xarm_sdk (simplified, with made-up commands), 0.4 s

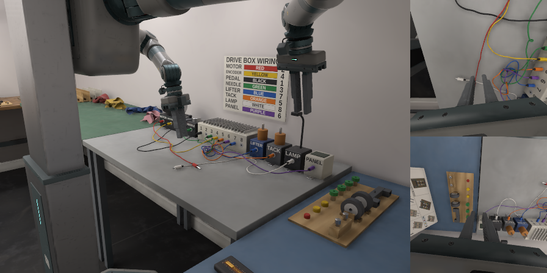R 454 -464 293, 23 -1 -97, 8 100 1, 22. L 395 48 113, 4 -21 -98, 98 19 0, 22. Base. Camera -338 -924 460, 64 72 -28, 75 -66 0
right.set_servo_cartesian([453.7, -464.3, 292.6, 179.6, 13.6, 175.4])
right.set_gripper_position(144)
left.set_servo_cartesian([394.8, 47.9, 113.3, -180.0, 12.4, 101.0])
left.set_gripper_position(144)
base.move(0.0, 0.0, 0.0)

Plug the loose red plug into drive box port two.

right.set_servo_cartesian([452.7, -465.8, 294.9, 179.7, 13.3, 175.4])
left.set_servo_cartesian([383.9, -40.7, 78.4, -180.2, 12.8, 84.7])
base.move(0.0, -0.1, 0.0)
